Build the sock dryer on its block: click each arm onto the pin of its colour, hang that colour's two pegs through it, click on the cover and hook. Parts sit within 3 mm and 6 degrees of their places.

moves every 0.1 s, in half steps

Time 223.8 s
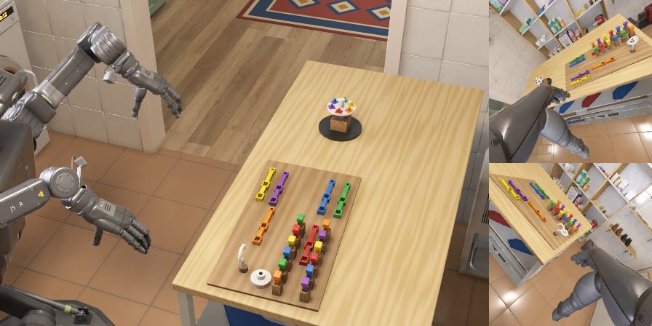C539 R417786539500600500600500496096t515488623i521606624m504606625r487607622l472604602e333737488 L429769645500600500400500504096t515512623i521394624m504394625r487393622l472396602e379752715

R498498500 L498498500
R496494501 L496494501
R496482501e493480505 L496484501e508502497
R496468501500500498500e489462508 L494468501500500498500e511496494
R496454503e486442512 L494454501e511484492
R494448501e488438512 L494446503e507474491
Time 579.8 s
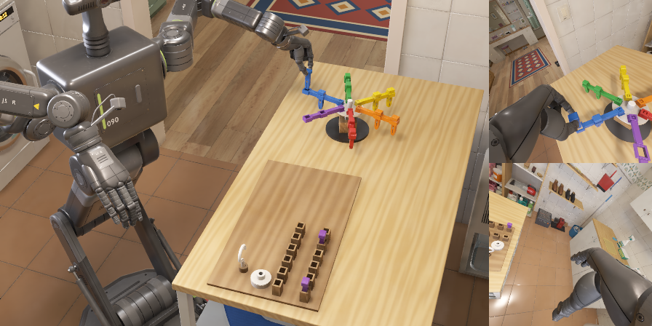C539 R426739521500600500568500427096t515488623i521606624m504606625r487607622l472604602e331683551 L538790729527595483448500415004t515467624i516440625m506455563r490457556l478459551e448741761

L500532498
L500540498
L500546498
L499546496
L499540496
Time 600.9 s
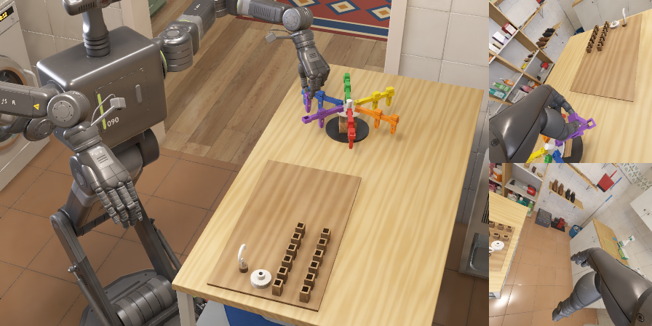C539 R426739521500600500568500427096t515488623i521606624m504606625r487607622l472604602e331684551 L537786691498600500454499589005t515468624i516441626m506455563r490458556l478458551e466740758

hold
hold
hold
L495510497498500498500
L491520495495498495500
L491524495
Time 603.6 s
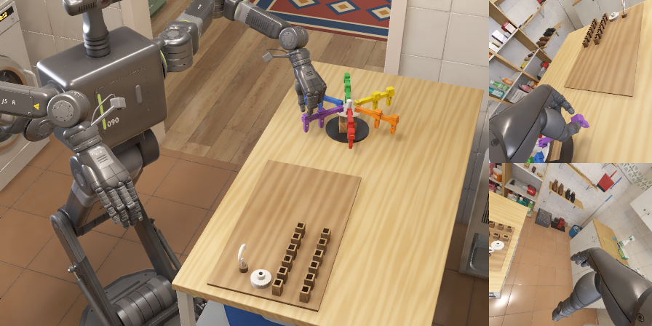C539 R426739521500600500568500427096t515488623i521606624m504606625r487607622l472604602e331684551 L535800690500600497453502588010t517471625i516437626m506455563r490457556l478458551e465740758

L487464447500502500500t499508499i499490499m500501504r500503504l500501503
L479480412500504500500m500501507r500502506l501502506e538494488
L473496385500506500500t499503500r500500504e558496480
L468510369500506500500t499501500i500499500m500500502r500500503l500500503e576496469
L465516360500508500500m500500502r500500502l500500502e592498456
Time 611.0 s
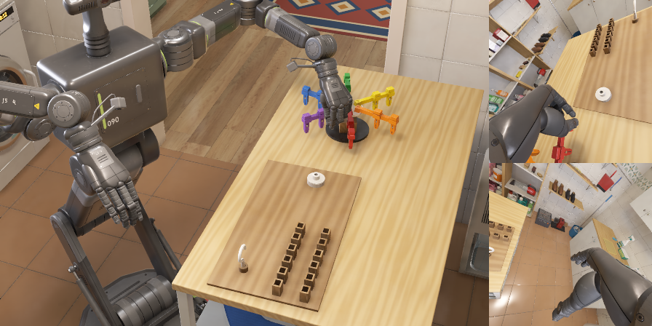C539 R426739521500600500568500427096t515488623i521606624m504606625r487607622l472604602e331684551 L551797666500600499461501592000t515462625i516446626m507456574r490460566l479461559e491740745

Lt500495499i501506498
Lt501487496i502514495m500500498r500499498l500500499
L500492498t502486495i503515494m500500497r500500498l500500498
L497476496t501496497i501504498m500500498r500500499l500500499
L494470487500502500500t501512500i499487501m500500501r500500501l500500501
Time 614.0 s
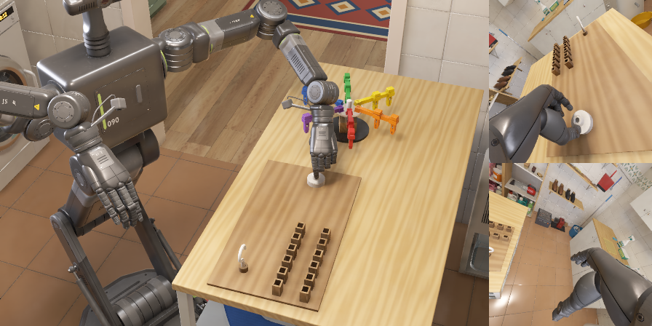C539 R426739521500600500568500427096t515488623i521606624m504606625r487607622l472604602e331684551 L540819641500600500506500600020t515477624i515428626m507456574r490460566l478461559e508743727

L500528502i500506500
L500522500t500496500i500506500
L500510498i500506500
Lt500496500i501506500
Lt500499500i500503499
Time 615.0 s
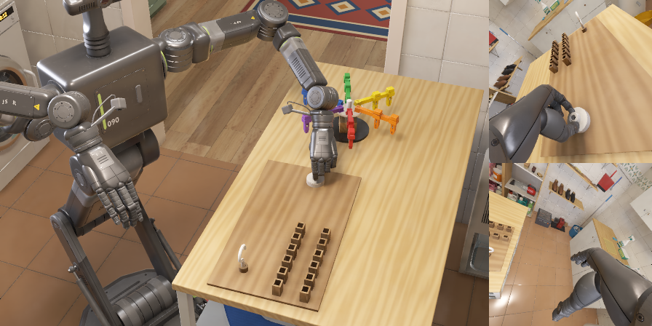C539 R426739521500600500568500427096t515488623i521606624m504606625r487607622l472604602e331684551 L540823642500600500505500600007t515469624i518439625m507456571r490460563l479460557e508744727

L507444517500496500500m500500497l501499498
L516432538500488500500t504479493i501522491m500500497r500500497l500499498
L529428568500476502500
L542428592500468502500t505478492i503521491m500500497r500499497l500500498
L551432613500460500500e438492565
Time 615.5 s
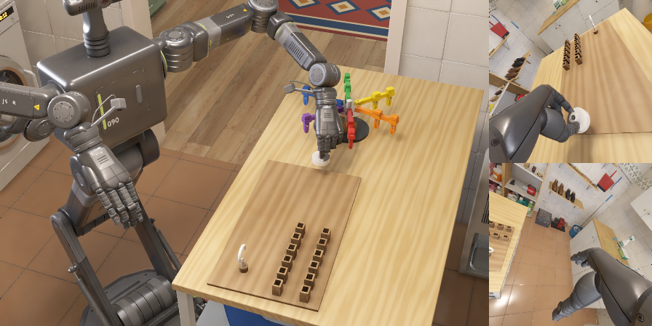C539 R426739521500600500568500427096t515488623i521606624m504606625r487607622l472604602e331684551 L545809653500600499492500600007t516470624i515439625m507456566r490460559l479459554e501741736

L555436623500454500500i504521492m500500497r500499498l500499498e433496564
L555438625500452500500e436502553
L555438627500450500500
L557440624502452500500t501479493i503522491m500499499r500499499l500499499
L554442621502454500500
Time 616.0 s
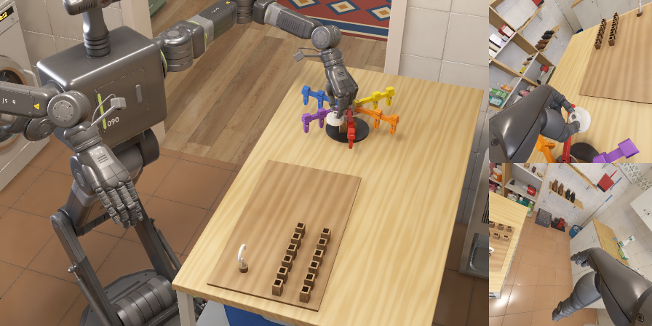C539 R426739521500600500568500427096t515488623i521606624m504606625r487607622l472604602e331684551 L557796679500600499459501591007t517469624i517439626m507456564r490459557l478458552e486740748

L551454611502462500500
L547468602500468500500r499498499
L538492585500476500500
L531514564500484500500
L519530539502490500500e500512502
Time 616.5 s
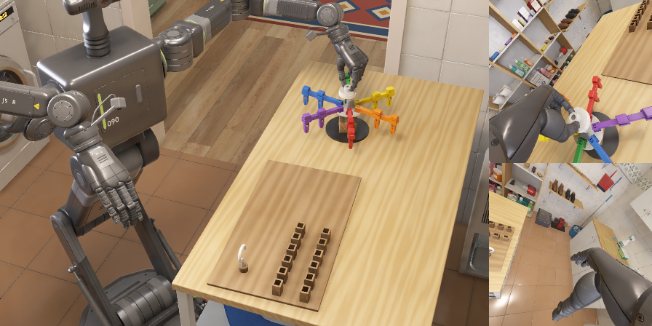C539 R426739521500600500568500427096t515488623i521606624m504606625r487607622l472604602e331684551 L569789705500600498435501576007t516469624i516439625m507455563r489457556l478458551e482739751

L509534519502496500500e504508497
L502526502e502506500
L500514498
hold
hold
hold
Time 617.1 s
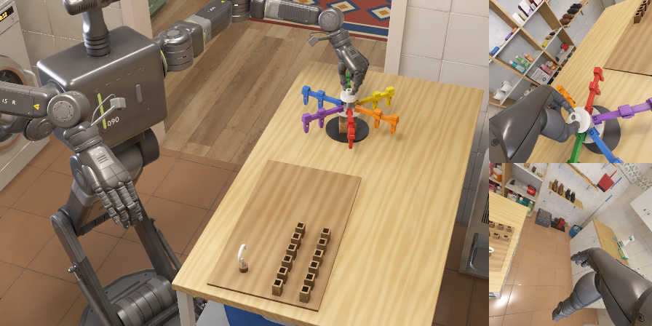C539 R426739521500600500568500427096t515488623i521606624m504606625r487607622l472604602e331684551 L570795708500600499433501575007t516469624i516439625m507455563r489457556l478458551e482741751

hold
L501498496
hold
hold
L499498496
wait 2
L500502498501500494500
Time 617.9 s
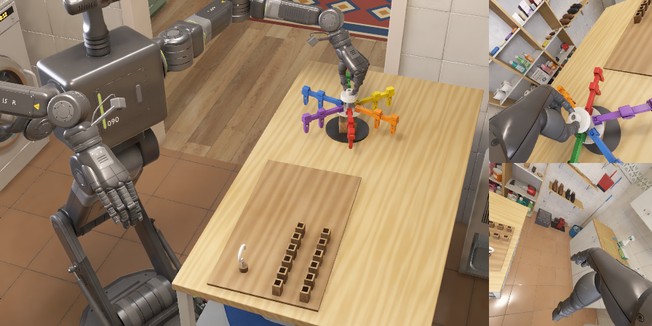C539 R426739521500600500568500427096t515488623i521606624m504606625r487607622l472604602e331684551 L570795708500600499433501574007t516469624i516439625m507455563r489457556l478458551e483741750

L500508498500500490500
L498514498
L498516498
L500514498
L499514496
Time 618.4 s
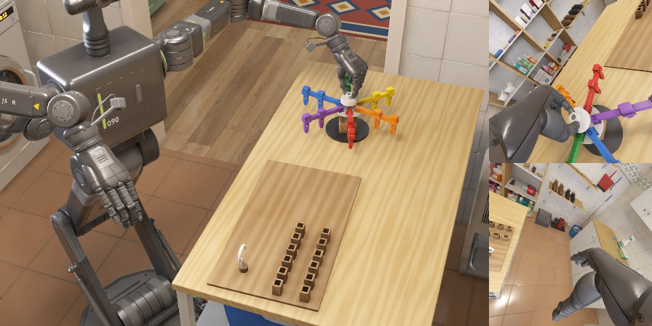C539 R426739521500600500568500427096t515488623i521606624m504606625r487607622l472604602e331684551 L570798708505600499433504574007t516469624i516439625m507455563r489457556l478458551e481741751

L499512496
L499512496
L500508498
L500508498
hold
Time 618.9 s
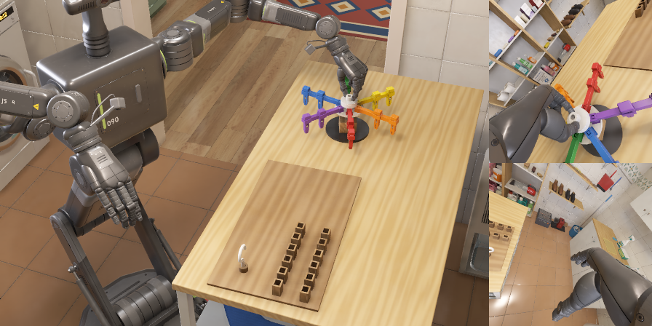C539 R426739521500600500568500427096t515488623i521606624m504606625r487607622l472604602e331683551 L570800708505600499433504574007t515469624i516439625m507455563r489457556l478458551e481741751

L500506498
Lt504479492
hold
hold
hold
hold
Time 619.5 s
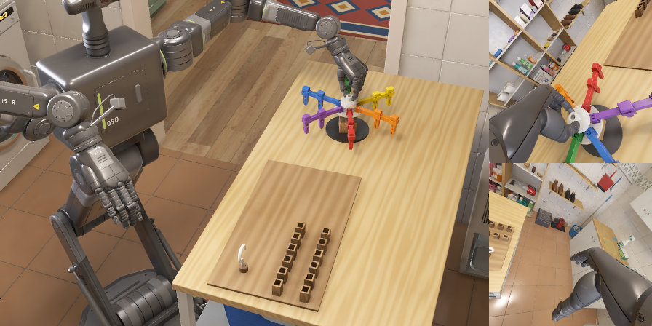C539 R426739521500600500568500427096t515488623i521606624m504606625r487607622l472604602e331683551 L570800708505600499433504575007t516469623i516439625m507455563r489457556l478458551e482741751

L500518498
L499530496
L499534496
L500534498502502502500t501479493
L500528498
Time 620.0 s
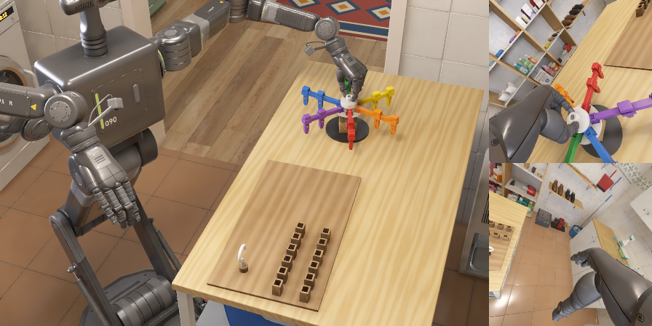C539 R424739521500600500568500427096t515488623i521606624m504606625r487607622l472604602e331683551 L570801707506600499433505574007t515469623i516439625m507455563r489457556l478458551e482741751

L500522500
L500512500
L500502500
L500500500
hold
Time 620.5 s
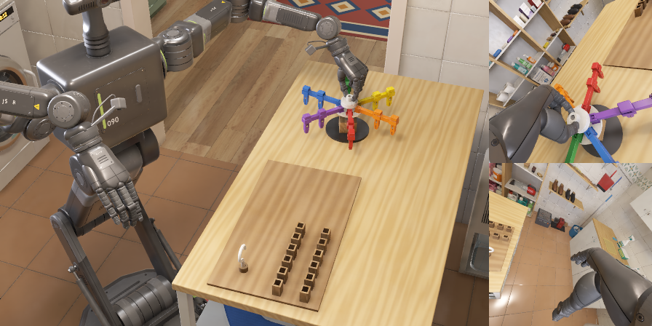C539 R426739521500600500568500427096t515488623i521606624m504606625r487607622l472604602e331683551 L571801707505600499434504575007t515470623i516440625m507455563r489457556l478458551e482741751

L498500498
hold
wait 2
L499498496t501489497i501511496
L499494496t500501500i500501500
L499492496i500499500
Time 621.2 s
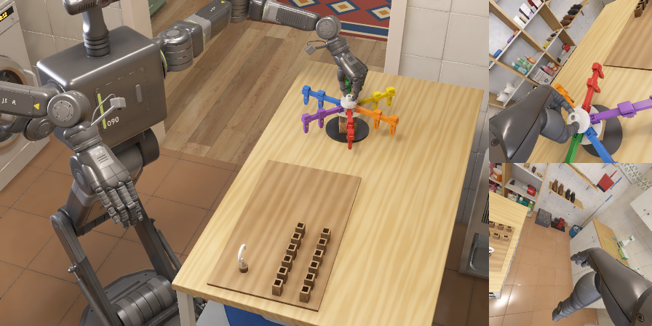C539 R426739521500600500568500427096t515488623i521606624m504606625r487607622l472604602e331683551 L570800707505600499434504575009t515471624i516439625m507455563r489457556l478458551e482741751

L499486496t500501500i500499500
L497472494t500501500i500498500
L494458491t500502500i500498500
L483458468500498500500t500504500i500494500m500502503r500502504l501502502
L470466442500496500500t500503501m500502505r500501504l500501502
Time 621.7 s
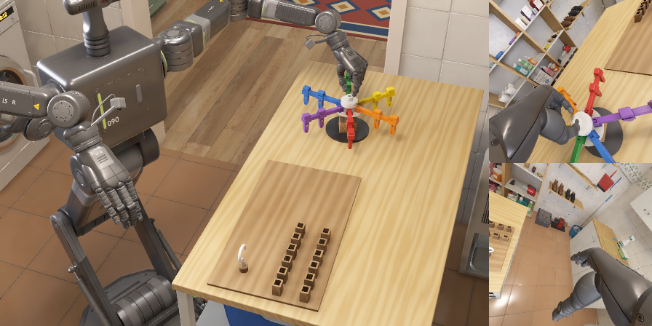C539 R426739521500600500568500427096t515488623i521606624m504606625r487607622l472604602e331684551 L570795707505600499434504575013t515473624i516436626m507455563r489457556l478458551e481740752

L455480410500494500500i499496500m500500506r500502507l500501504
L444494392502492500500m499500506r500500504l500501503e494490503
L435504379500490500500m499500506r500500503l501503504
L432506371500488502500r500500502l501501504
L432506369500488502500r500500502l501501503
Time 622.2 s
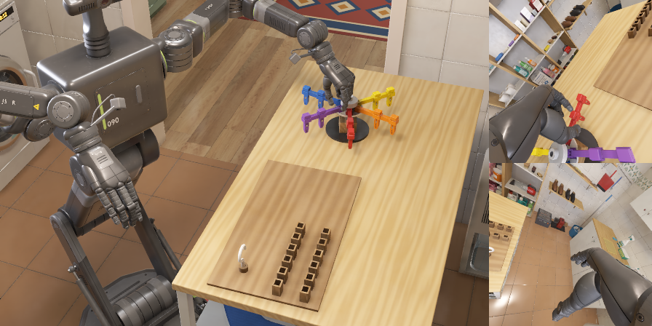C539 R426739521500600500568500427096t515488623i521606624m504606625r487607622l472604602e331684551 L558793685505600500429503571017t515476625i515431626m506457572r490459563l478461557e481737752

L430506368500488502500m500499502r500500502
L430508368500486500500l500500501
L432506367500486500500r500501501
L432506367500484502500
L432506367500484502500
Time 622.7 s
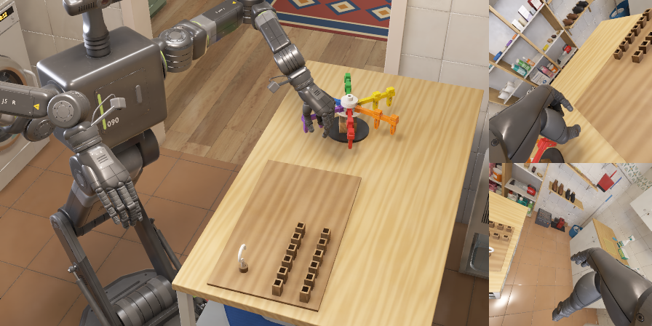C539 R426739521500600500568500427096t515488623i521606624m504606625r487607622l472604602e331684551 L539795651504600502422502562017t515476625i515431626m506456574r490460566l478461559e496738741

L430506370500484502500
L430506370500486500500e597524375
L430506370500486500500e590520355
L430506370500486500500e579516339
L430508370500484502500
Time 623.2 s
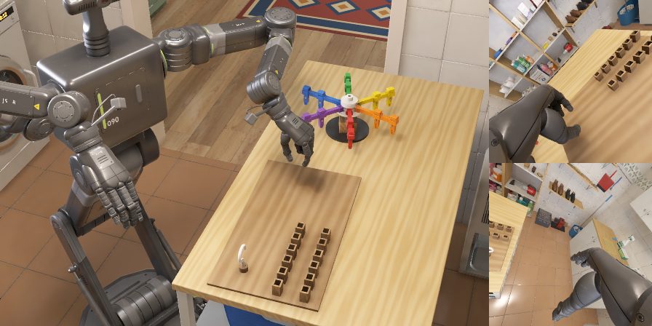C539 R426739521500600500568500427096t515488623i521606624m504606625r487607622l472604602e331683551 L523796621503600502415502552017t515476625i515431626m506456574r490460566l478461559e517744710

L428508370500484502500
L428506372500486502500
L426506370500488502500e505520319
L428506370500488500500e487512322
L428506372500488500500e473512334
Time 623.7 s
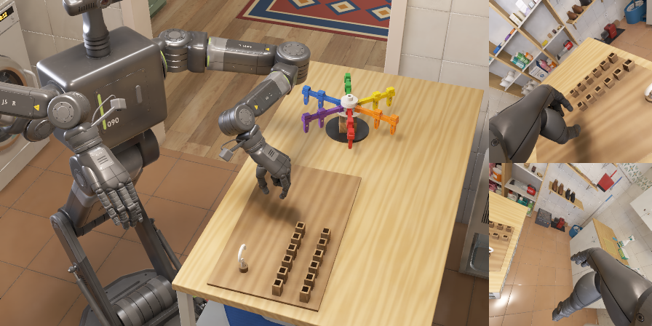C539 R426739520500600500568500427096t515488623i521606624m504606625r487607622l472604602e331683551 L506798590502600503409500542017t515476625i515431626m506456574r490460566l478461559e522749668

L431506378500488500500e461512350
L434506385500490502500e451510364
L440504396500492500500
L449506411500494500500
L458510428498494500500
